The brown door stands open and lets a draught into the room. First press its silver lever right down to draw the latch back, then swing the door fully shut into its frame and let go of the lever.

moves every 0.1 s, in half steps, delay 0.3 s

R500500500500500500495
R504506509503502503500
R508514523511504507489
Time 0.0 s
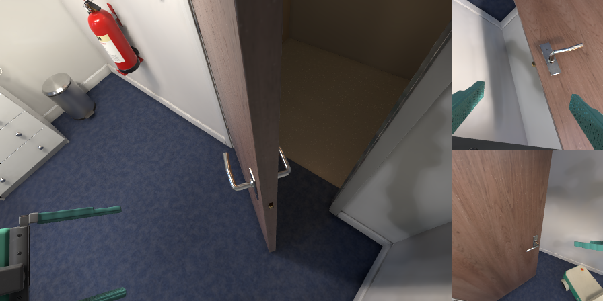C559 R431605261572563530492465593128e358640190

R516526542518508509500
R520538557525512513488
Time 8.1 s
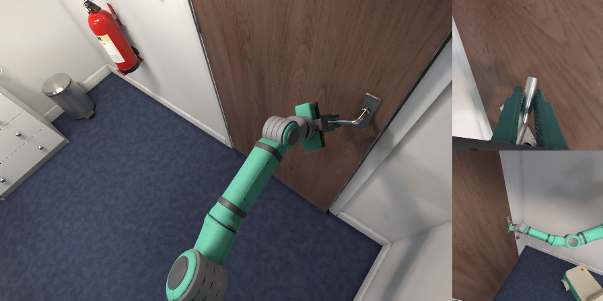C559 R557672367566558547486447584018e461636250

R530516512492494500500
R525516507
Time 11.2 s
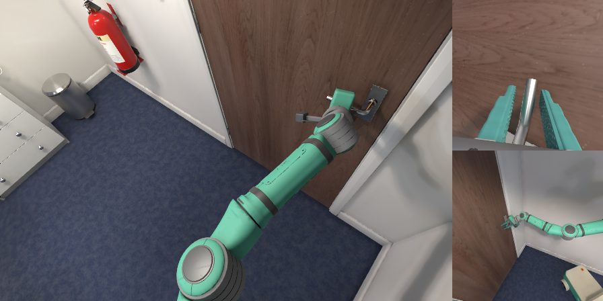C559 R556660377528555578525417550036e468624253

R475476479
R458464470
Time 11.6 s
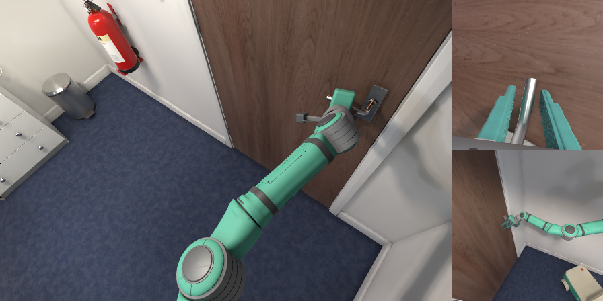C559 R554658376528556578524417550036e463624253

R448458463498500499540
R455462469498500501540
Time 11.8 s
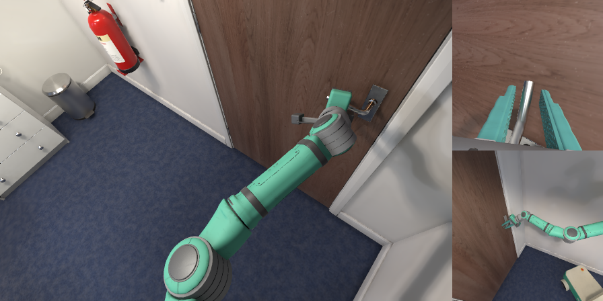C559 R550654372528555579524417550036e454625254

R465470476499500502540
R480484488500500500514
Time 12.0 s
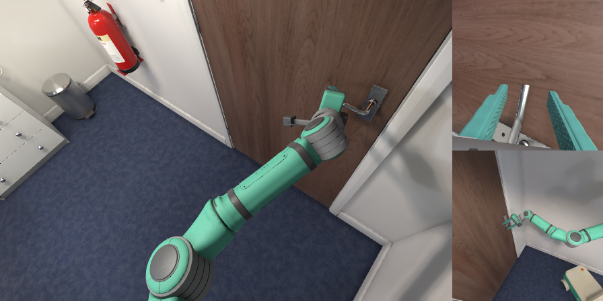C559 R544649368528555579524417550084e446625254

hold
R500500500
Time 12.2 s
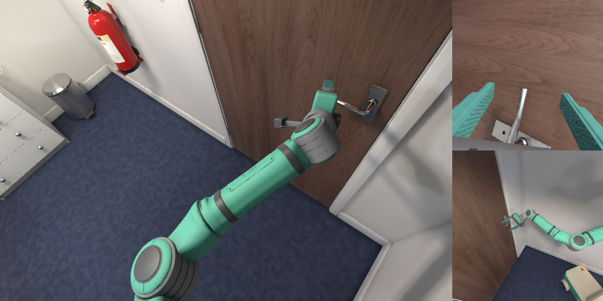C559 R539645365527556578524417551124e441624254

hold
hold
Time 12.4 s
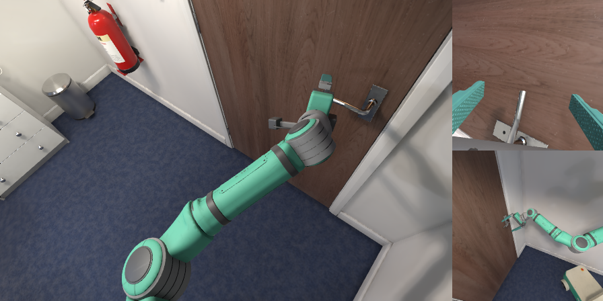C559 R537644364528556578524417551128e440624254

hold
hold
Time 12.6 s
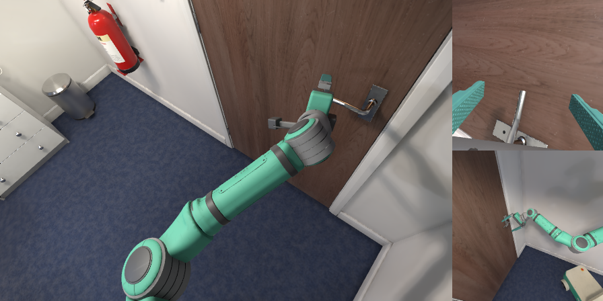C559 R537644364528556578524417551128e440624253

hold
hold
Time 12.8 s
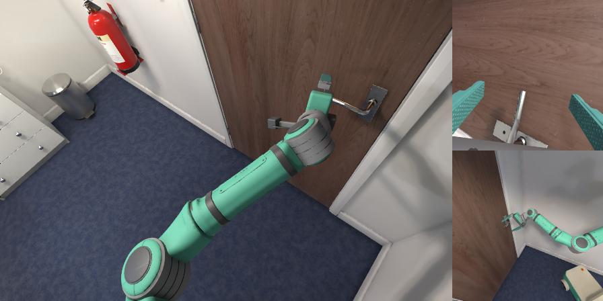C559 R537644364528556578524417551128e440624253

hold
hold
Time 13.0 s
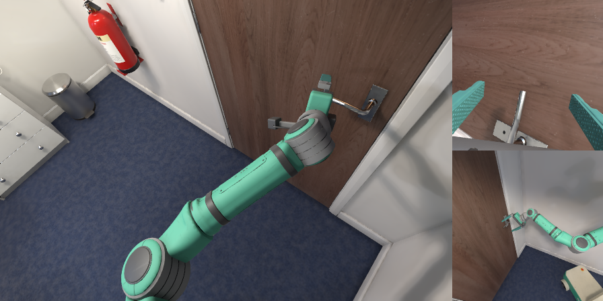C559 R537644364528556578524417551128e440624254

hold
hold
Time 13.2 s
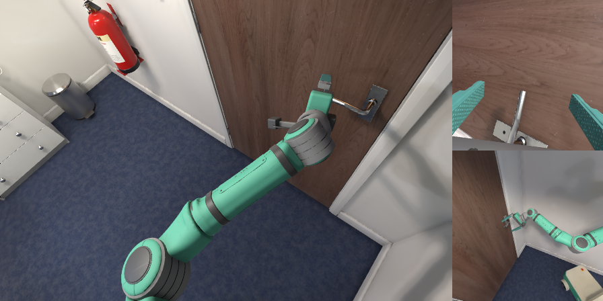C559 R537644364528556578524417551128e440624254

done
